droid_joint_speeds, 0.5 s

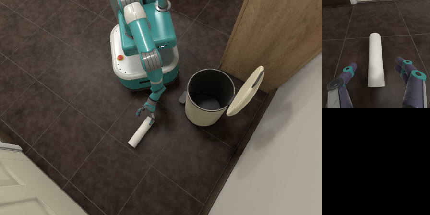R joints -9 95 90 68 -61 112, 478 -76 133, 53 -54 -65, -72 -69 0, 82, tips 0 -49 122, 10 48 123, -10 47 123. Torso joints 94. Camera 825 66 1230, -34 -2 -94, 17 98 -8

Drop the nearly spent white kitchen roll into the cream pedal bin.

[0.00, -0.03, 0.03, 0.00, 0.00, 0.01, 0.23, 0.000, 0.000, 0.000, 0.000, 0.000, 0.000, 0.000, 0.000, 0.000, -0.052]
